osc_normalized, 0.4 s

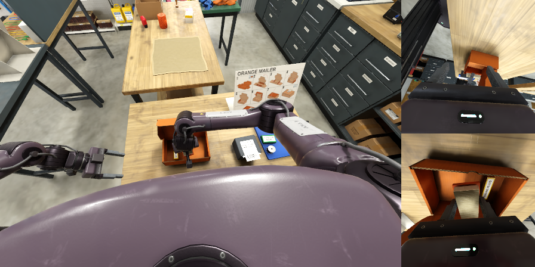R 377 28 110, 27 3 -96, -15 99 -1, 54. L 311 321 173, -3 -67 -74, 99 9 -12, 90. Base. Head -9 63. Camera 117 -5 764, 45 -7 -89, -15 -99 0

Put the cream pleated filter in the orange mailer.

[0.084, 0.053, -0.427, 0.008, 0.007, -0.266, 0.29, 0.000, 0.000, 0.000, 0.000, 0.000, 0.000, -0.64, 0.000, 0.000, 0.000, 0.000, 0.000]
